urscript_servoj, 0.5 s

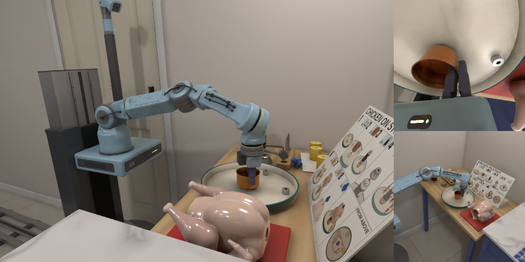R joints -3 75 -53 44 25 93 91, 748 -150 50, 0 0 -100, 49 -87 0, 4. Torso joints 470. Base. Camera 899 -835 401, -42 87 -26, 91 42 -5
servoj([-0.0570, 1.3030, -0.9289, 0.7714, 0.4287, 1.6253, 1.5862])
rq_move(241)
set_torso([0.470])
set_base([0.000, 0.000, 0.0000])

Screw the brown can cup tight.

servoj([-0.0664, 1.3045, -0.9547, 0.7953, 0.4554, 1.6225, 1.7076])
rq_move(255)
set_base([0.000, 0.000, -0.0001])
